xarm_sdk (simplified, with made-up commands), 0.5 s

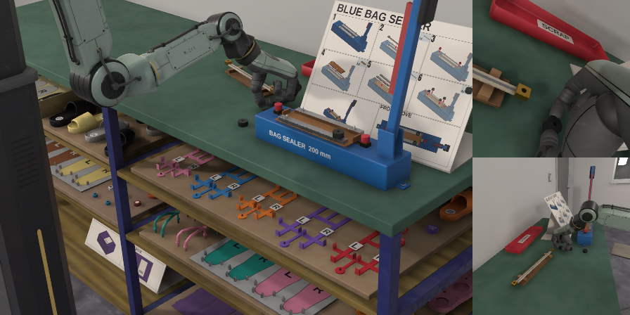R 602 -52 3, 3 -2 -100, 88 -47 4, 7, tips 23 37 128, 25 73 131, 8 54 76, -14 52 67. Base. Camera -673 -1318 795, 59 66 -46, 73 -68 -5
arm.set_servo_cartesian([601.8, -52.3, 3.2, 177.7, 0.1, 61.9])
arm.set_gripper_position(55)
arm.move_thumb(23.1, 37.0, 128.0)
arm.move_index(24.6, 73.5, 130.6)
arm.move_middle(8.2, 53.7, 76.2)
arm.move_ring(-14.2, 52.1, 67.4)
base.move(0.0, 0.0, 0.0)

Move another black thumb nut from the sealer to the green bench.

arm.set_servo_cartesian([602.0, -53.3, -3.3, 177.4, 0.0, 61.8])
arm.set_gripper_position(0)
arm.move_thumb(24.1, 44.0, 125.0)
arm.move_index(25.6, 65.5, 126.6)
arm.move_middle(8.2, 53.4, 76.4)
arm.move_ring(-14.3, 52.1, 67.4)
base.move(0.1, 0.0, 0.0)
